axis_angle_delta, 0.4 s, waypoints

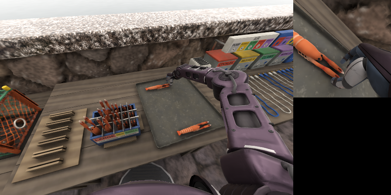R 684 -185 20, 0 0 -100, 97 24 0, 25, tips 13 14 104, 13 65 105, 5 37 62, -9 34 56, -18 33 50. Base. Head -1 50. Camera 129 -4 521, 64 -2 -77, -3 -100 0

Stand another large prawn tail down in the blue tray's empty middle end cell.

position: 0.0 0.0 -1.4; rotation: 0.63 0.76 0.18 0.1; gripper: 2.5; thumb: 0.0 0.0 0.0; index: 0.0 0.0 0.0; middle: 0.0 0.0 0.0; ring: 0.0 0.0 0.0; little: 0.0 0.0 0.0
base: 0.0 0.0 0.0
